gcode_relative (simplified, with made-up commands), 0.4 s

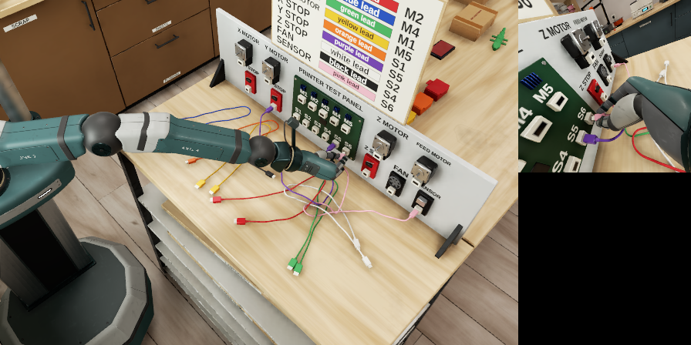R 596 722 76, -3 91 -41, 99 -4 -16, 0, tips 8 35 125, 18 53 126, 6 45 63. Base. Camera 1023 34 1009, -45 42 -78, 69 73 -1

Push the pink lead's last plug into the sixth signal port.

G91 G1 X-0.7 Y1.1 Z0.1 A0.0 B0.3 C-0.1 S0.0
M100 (thumb) 4.0 -1.0 0.8
M100 (index) 0.2 0.4 1.1
